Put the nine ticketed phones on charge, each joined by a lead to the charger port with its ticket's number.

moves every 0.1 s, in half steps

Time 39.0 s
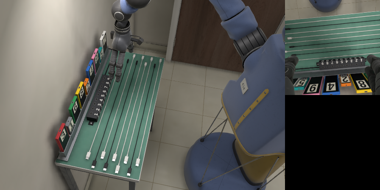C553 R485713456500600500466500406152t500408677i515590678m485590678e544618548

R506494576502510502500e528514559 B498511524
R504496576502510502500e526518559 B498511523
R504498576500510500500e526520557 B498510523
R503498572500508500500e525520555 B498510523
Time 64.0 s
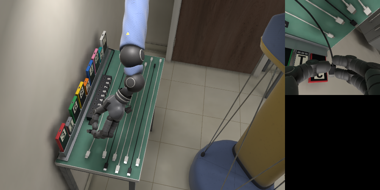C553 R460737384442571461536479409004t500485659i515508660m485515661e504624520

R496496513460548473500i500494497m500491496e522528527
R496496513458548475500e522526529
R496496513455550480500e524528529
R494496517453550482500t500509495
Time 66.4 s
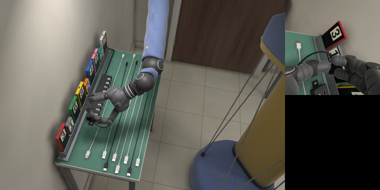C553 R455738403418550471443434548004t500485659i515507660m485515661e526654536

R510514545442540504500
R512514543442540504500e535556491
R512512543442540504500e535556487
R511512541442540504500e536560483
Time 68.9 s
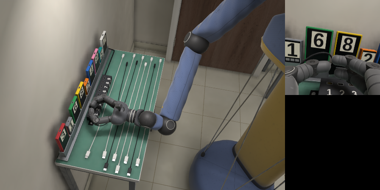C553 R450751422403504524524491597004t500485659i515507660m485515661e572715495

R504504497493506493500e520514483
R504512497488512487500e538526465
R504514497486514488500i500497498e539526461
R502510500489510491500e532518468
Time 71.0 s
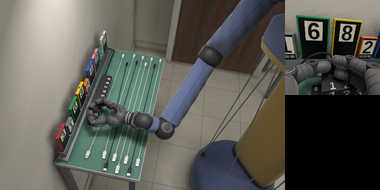C553 R448757423407516532533499594003t500485659i515506659m485515661e589724482

Ri500496498
Rt500507496m500492496
Rt500508496i500498499m500491496
Rt500508495i500498498m500490495
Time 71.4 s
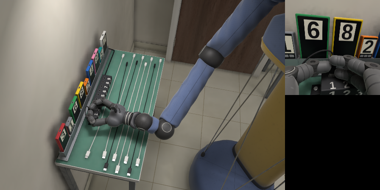C553 R448757423407516532533498595001t500486659i515503658m485515662e590724481

Rt500509495i500498499
Ri500498499
R500500500e507502493
R498500500e511504489
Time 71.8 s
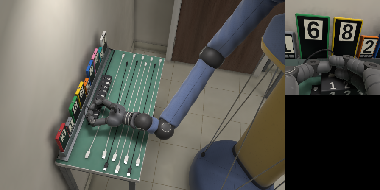C553 R448757423407516532533499595000t500487659i515502657m485516662e590724481

hold
R500500502
hold
hold
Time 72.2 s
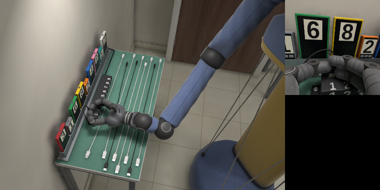C553 R447757423407516532533499595000t500487659i515502657m485516662e592725480

R502502500e507504493
R504504499e515506488
Re513504490
hold
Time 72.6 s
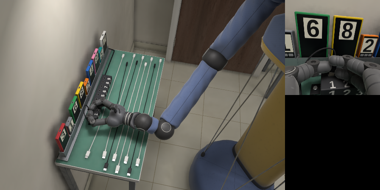C553 R448758423407516532533498594000t500487659i515502657m485516662e594725478

hold
hold
R504500497504502503500
R505500495511502507500e506506471
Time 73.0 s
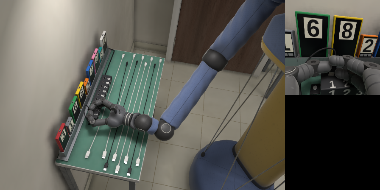C553 R448758423407514533533497594000t500487659i515502657m485516662e594725478

R505498493513502508500e513508462
R505498495513504508500
R505498495513504510500e507504465
R505500495513502508500e509504464
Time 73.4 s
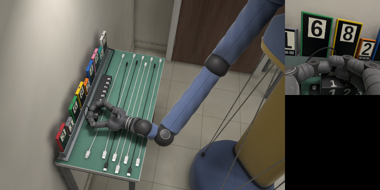C553 R448758422407505537536490593000t500487659i515502657m485516663e596727471

R505502495t500507496e514504472
R504502499502500502500t500508496i500499500m500488494e514504480
R504504499
R504504499
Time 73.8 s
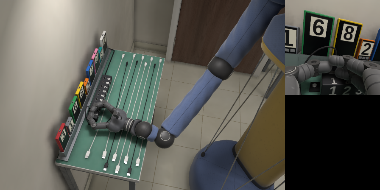C553 R449759422407503537536488593000t500488659i515502657m485517663e599727466

Rt500508495m500487493
hold
R502500500
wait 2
R502496500
R502490500
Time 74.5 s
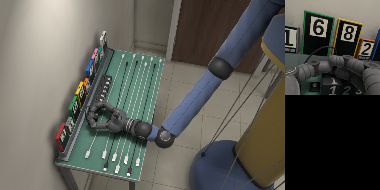C553 R449759422407503537536488593000t500488659i515502657m485517663e599727466

R502484500
R504478497t500507496m500488494
R514476496t500506496
R526478495t500504498i500501501m500490495e526506499
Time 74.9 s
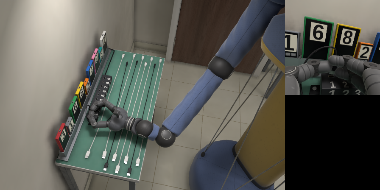C553 R450755421407503537536488593000t500488659i515502657m485517663e600728467

R530482496498492498500i500502501e548508516
R532486498494484497500e551506550
R530484500492476497500e540498586
R528488500489470495500t500505497i500499500m500490495
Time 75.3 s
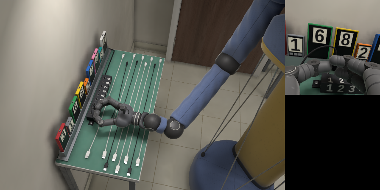C553 R455753421404507527527491596000t500487659i515503658m485516663e610729476

R528490500489468493500t500506496m500489494
R528490498491468493500t500507496i500498499
R526490497493472495500i500498499m500488494
R522492497494478497500t500508495i500498499m500487493
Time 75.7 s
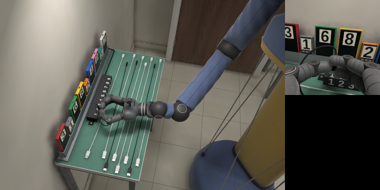C553 R461752420401513504504498600000t500488659i515502658m485516663e615726497

R516494496494484497500i500498499
R510496497496490499500
hold
R502498500500498500500t500505497i500501500m500489494
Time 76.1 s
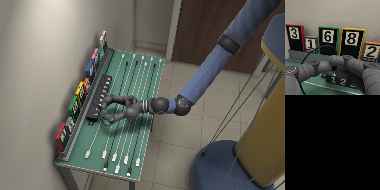C553 R462751419401514498498500600000t500488659i515501657m485517663e615724504

Rt500503498i500502501m500490495
hold
hold
Rt500504498
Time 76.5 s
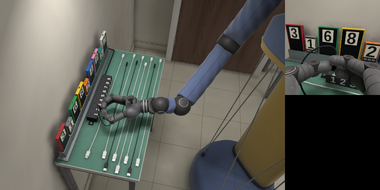C553 R462751420401514498498500600000t500487659i515503658m485516663e615723505

hold
hold
R502498502
hold
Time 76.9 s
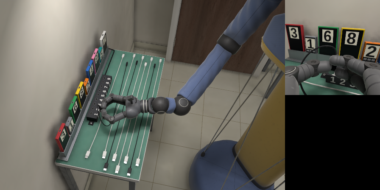C553 R462752420401514498498500600000t500487659i515503658m485516663e615723505

hold
hold
R514468496504488483500e487480554
R523444491512476468500e474462596
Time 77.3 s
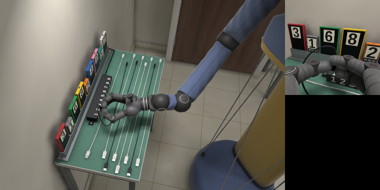C553 R464748419403522493493499600000t500487659i515503658m485516663e615722508

R514446482529470474500t500505497e452456593
R494468469543466488500t500506497i500499500
R481480460550464497500t500507496m500490494
R479482460552464499500i500498499m500489494
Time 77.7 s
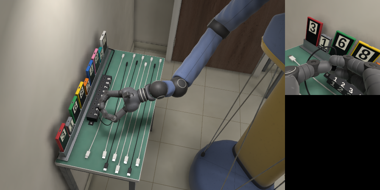C553 R462743413408534481470471591000t500487659i515503658m485516663e603715523

R481480460550464499500t500508495i500498499
R481478462550464499500i500497498m500488493e414456538
R483480462550464499500t500509495e412454534
R481478462552464499500e413454526
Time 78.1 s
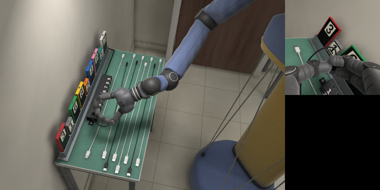C553 R458740405414543473450441564000t500488659i515501657m485516663e587707528

R481480462550464499500t500508495i500499499e416456517
R481480460550464499500e416458509
R481480460552464499500e417460501
R483480462550464499500e423462494
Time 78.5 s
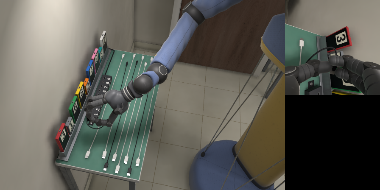C553 R454737397421554471439424524000t500488659i515501657m485517663e570699530

R492484469547462504500e434458505
R503494477541458509500
R510496483540456513500
R512498482540454513500
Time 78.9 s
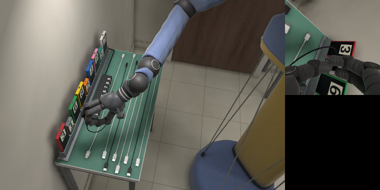C553 R454736393426558466444419482000t500488659i515501657m485517663e558691532

R512498480540454513500
R510498483540454513500
R512500482540454513500
R510498483538456513500e454458504
